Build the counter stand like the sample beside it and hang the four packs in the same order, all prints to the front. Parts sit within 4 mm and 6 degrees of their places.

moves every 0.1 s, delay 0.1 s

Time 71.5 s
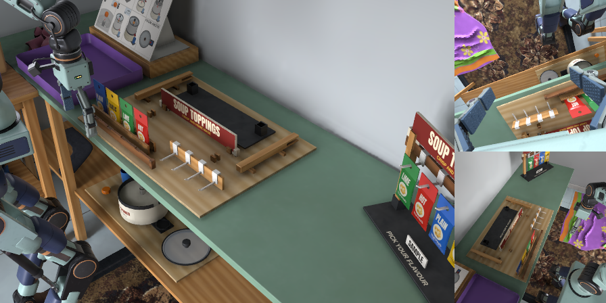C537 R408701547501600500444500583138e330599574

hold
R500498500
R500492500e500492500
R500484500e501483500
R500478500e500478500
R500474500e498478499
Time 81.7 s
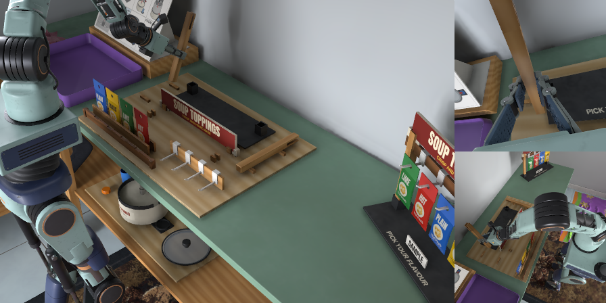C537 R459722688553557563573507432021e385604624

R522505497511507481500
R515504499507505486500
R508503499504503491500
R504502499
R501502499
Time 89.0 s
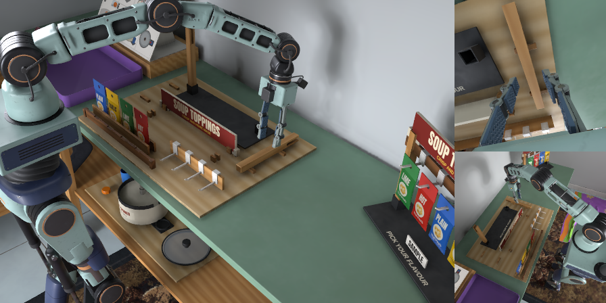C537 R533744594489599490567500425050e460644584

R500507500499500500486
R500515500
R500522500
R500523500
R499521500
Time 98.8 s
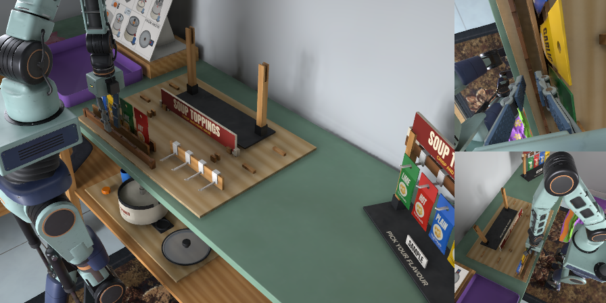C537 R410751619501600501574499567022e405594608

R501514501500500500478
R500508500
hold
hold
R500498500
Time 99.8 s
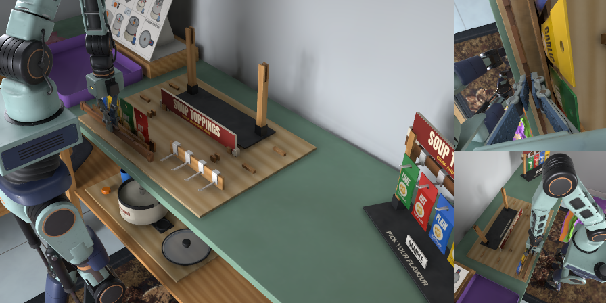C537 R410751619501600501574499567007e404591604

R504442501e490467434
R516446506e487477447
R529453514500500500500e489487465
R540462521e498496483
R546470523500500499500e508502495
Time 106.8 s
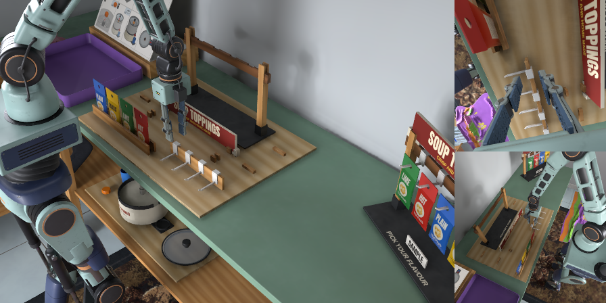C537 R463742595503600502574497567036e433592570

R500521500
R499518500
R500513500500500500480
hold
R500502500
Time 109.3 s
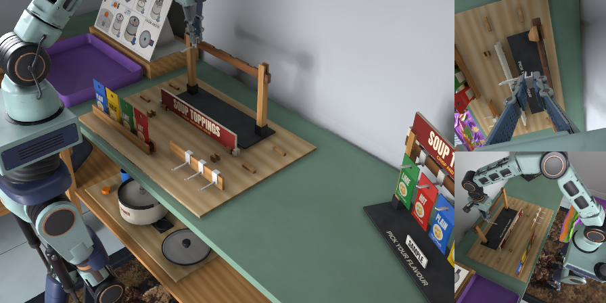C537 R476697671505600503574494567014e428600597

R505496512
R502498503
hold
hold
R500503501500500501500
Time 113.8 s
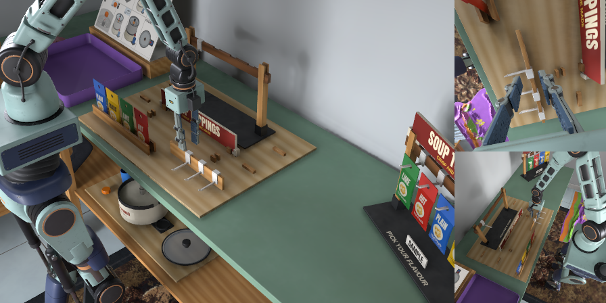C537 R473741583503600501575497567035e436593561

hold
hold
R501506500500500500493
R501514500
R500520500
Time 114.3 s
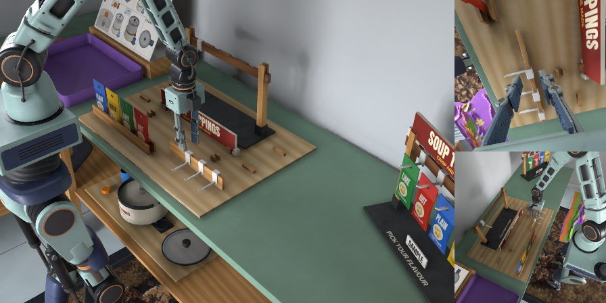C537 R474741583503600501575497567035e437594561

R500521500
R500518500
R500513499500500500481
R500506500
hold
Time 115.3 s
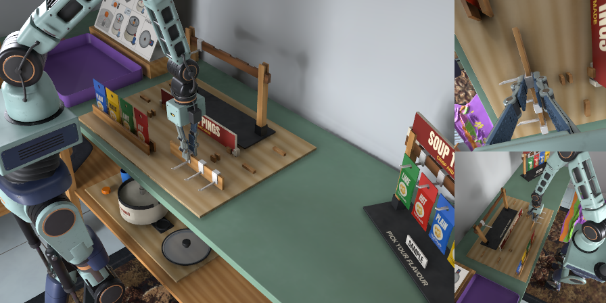C537 R474751583502600501575497567014e442599564

R501449516e467471489
R500448528501500500500e468475498
R501452541e473481506
R503457548501500500500e479488512
R504461551e486493514
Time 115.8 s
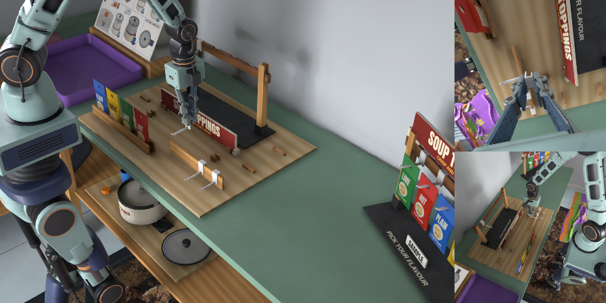C537 R474727593504600502575496566014e426586562

R507464555e494498516
R511469557501499499500e501504518
R515475558
R518478559501500499500
R521482559
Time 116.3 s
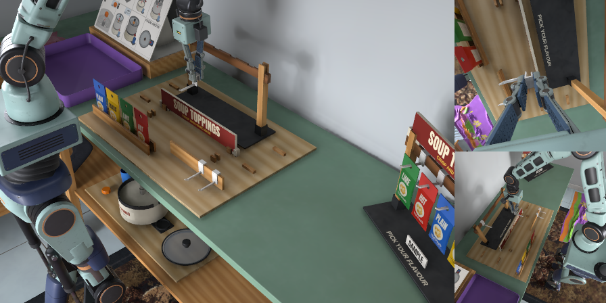C537 R479705625505600503574494567014e424586572

R521484558501500499500
R521485556
R519486551502500498500
R514489538
R509493525
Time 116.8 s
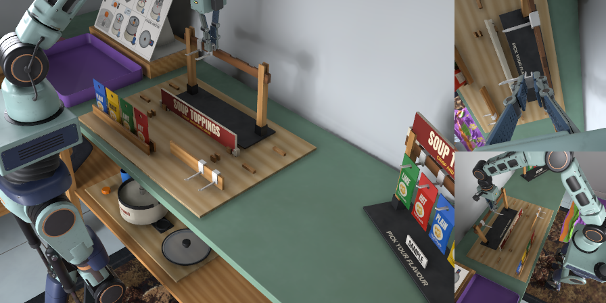C537 R489696656505600504574494567014e432599589

R504497511
R502499503
hold
hold
R500503501499500500500
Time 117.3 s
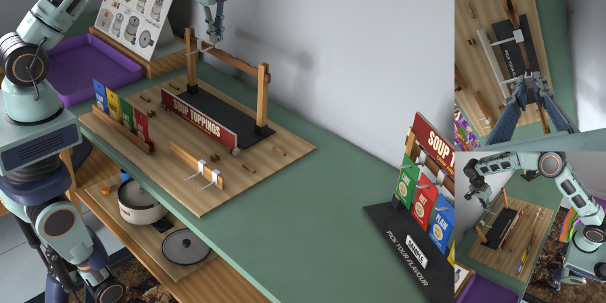C537 R492694663506600505574492567014e434603593

R501507501499500501500e506506501
R501511501499499501500
R502512500
R500511500499500501500
R500510500
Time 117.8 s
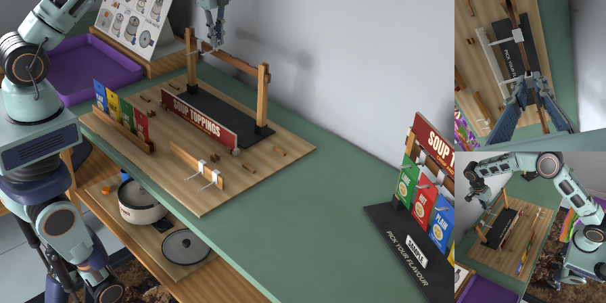C537 R492698663505600504574494567014e436605594

R500511501499500501500
R500511501499500501500
R500510500
R501510500
R501506500
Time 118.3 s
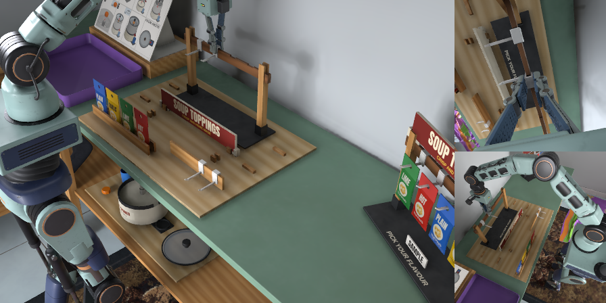C537 R492704663503600502574496567014e438609596

hold
hold
R500501500500500501516
hold
hold
R500500500
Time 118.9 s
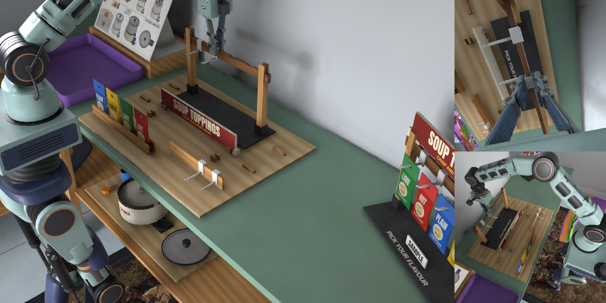C537 R492706663502600502574497567020e438610596

hold
hold
R500493500500500499500
R500482499501500497500
R499472494503500496500
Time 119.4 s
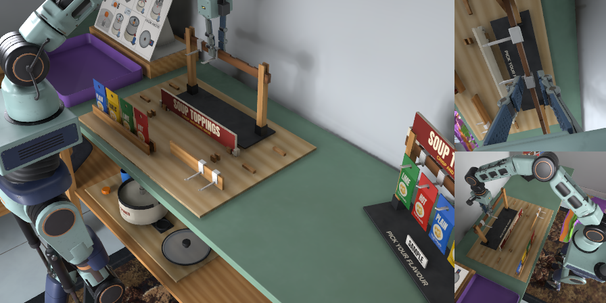C537 R493705663503600502574496567030e438609596

R498466485504500496500
R498476473504500497500
R498498459
R498518449500500500505e496483469
R498528445499500501500
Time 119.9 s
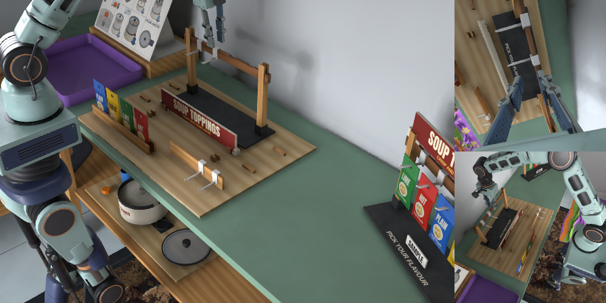C537 R492694652509599508573488567030e430595584

R496531444498500502500
R496532444498501502500
R496531445498500502500
R495531445498500502500
R495532445
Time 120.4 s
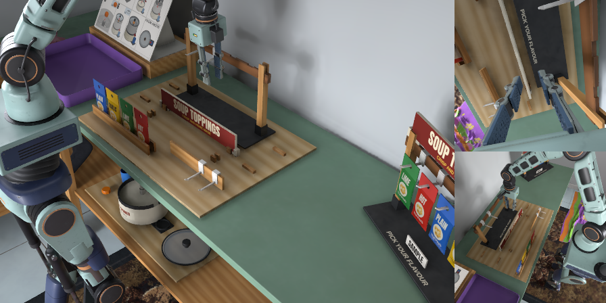C537 R490710621507600506574491567035e430590570

R494533446499500502500
R493533447498500502500e511506479
R493533446
R493532447498500501500
R493530450498500502500
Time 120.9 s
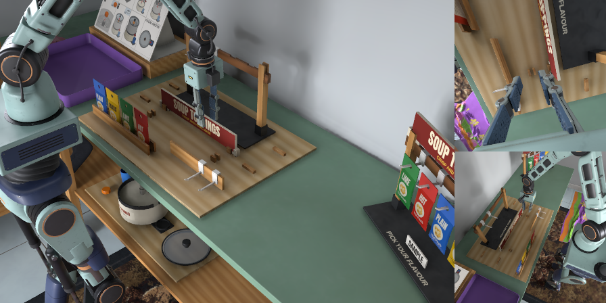C537 R487729591505600503574494567035e435592559

R495524460
R496517471
R497510484
hold
R500501499
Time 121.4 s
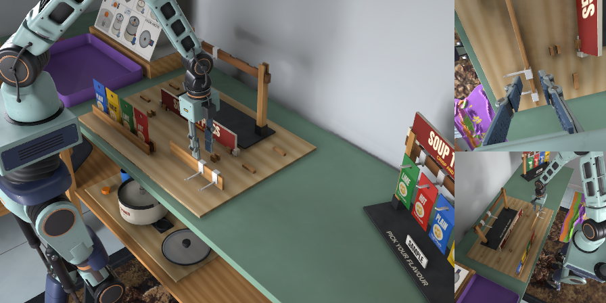C537 R484741572503600502574496567035e439596551

hold
hold
R500506500500500500493
R500514500
R500520501
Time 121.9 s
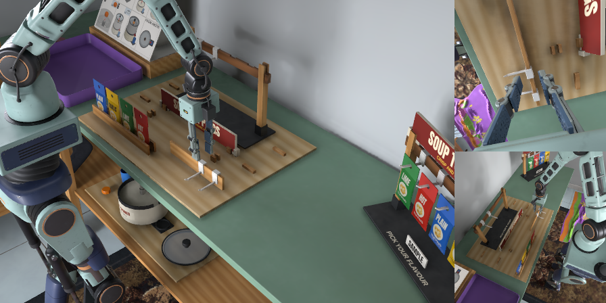C537 R484742571503600502574497567035e440597552

R500521500
R500518499
R500512500
R500506500500501500479
hold
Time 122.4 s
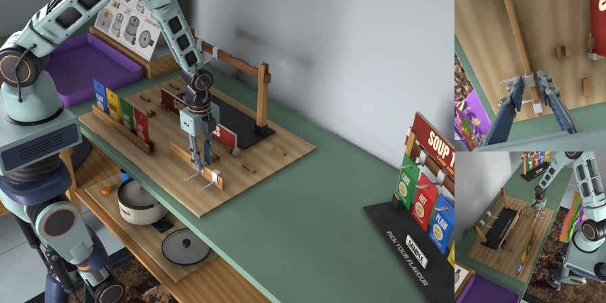C537 R484752571503600502574497567028e446603554

hold
hold
hold
R500498500500500500494
R500487500
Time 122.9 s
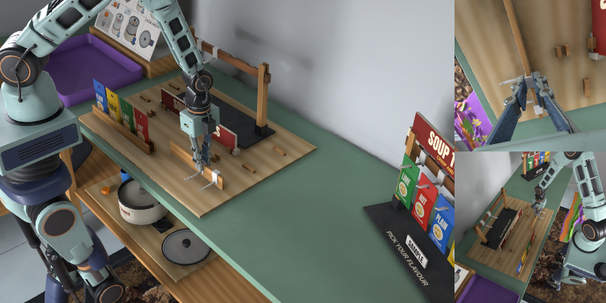C537 R484752571503600502575497566014e446603554

R500474501
R500459507500500500504e476476492
R500449516
R500446527
R500450537501499500500
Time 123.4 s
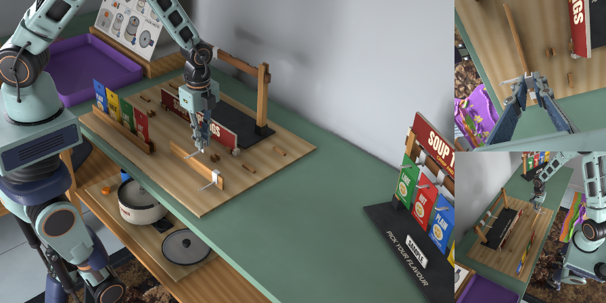C537 R484735575503600502575496566014e436593552

R502454544
R504456548501500500500
R509463552501500500500
R514470554501500499500e504503516
R519477556501500499500
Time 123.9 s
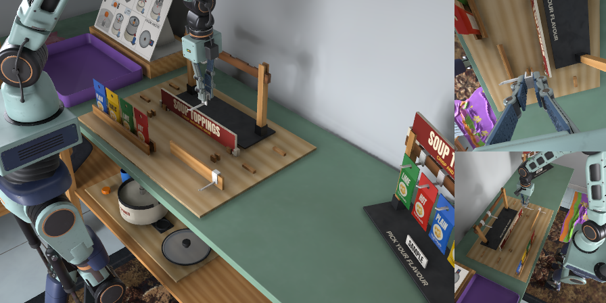C537 R487708602504600503574495567014e425585560

R523481559
R525485558501499499500
R525486557
R523486555502500499500
R521487550
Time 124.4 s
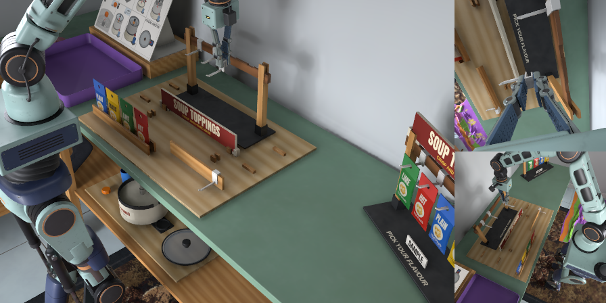C537 R498699630505600504574494567014e434594574

R516491536
R511494524
R506497512
hold
hold
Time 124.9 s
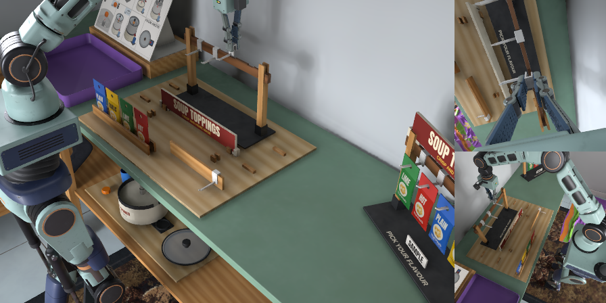C537 R505694648505600505574493567014e440604585

hold
R501503500e503502498
R501507500499500500500e505505500
R501511500
R501512501499500501500
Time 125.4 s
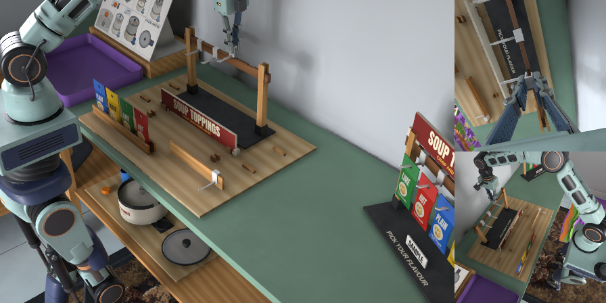C537 R506696648505600504574493567014e441605585

R500511501
R501510501499500501500
R501510500499500501500
R500511500
R500511500
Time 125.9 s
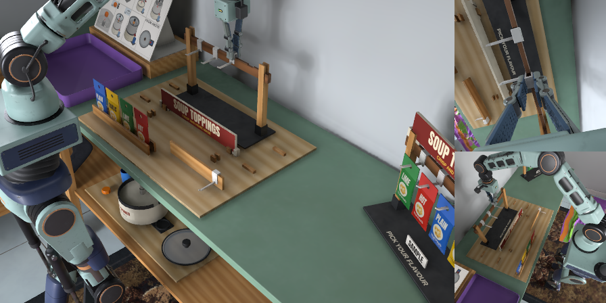C537 R506702648503600503574496567014e443609587

R500509500499500500500
R500506500
hold
hold
R500501500500500501516
hold
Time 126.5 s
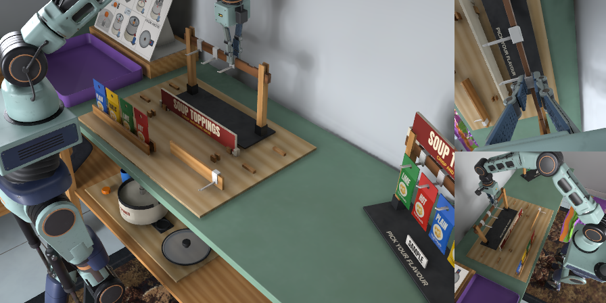C537 R506706648503600502574496567014e444610588

hold
hold
hold
hold
R500498500
R500488500502500498500
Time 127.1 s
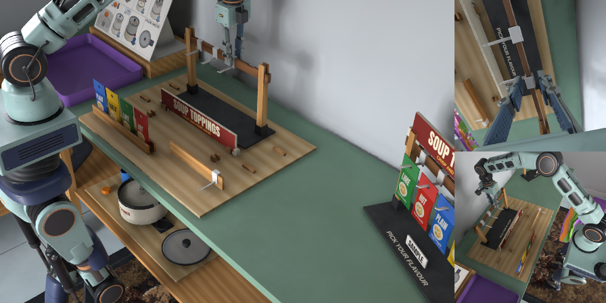C537 R506706648502600502574497567030e444611588

R499477498503500497500
R498468490503500496500
R499468481504500496500
R499486467503500497500
R500508454501500499505
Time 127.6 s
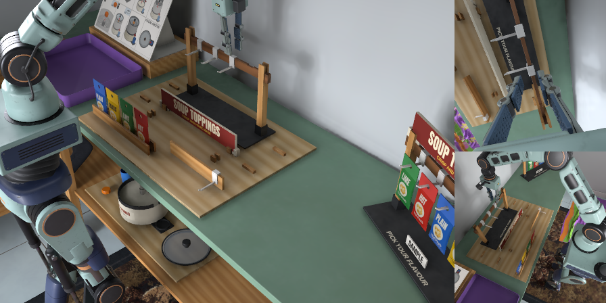C537 R505694644508599507574489567030e438600581

R500523447499500501500e499490471
R499528447498500502500
R497531446498500502500
R496532445499500502500
R494532445499500502500
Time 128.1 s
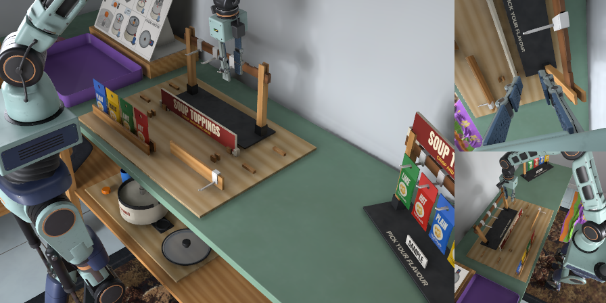C537 R505705617508599506574490567035e436594567

R493532446498501502500
R490533448
R489534448498500501500e506504477
R488534447498500501500e507507476
R488533448499500502500e507508478
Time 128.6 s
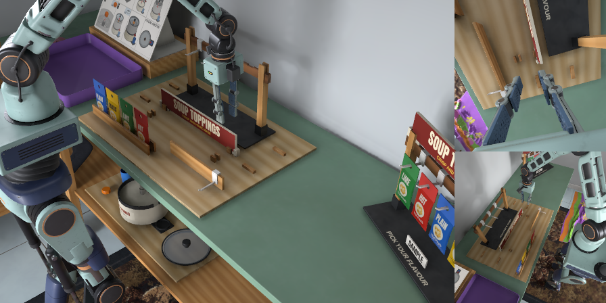C537 R501723587505600504574493567035e438595554

R489531453499500502500e508509481
R490528458e508509483
R492521468e505507487
R495513479499500500500e503505492
R498506490e502503497
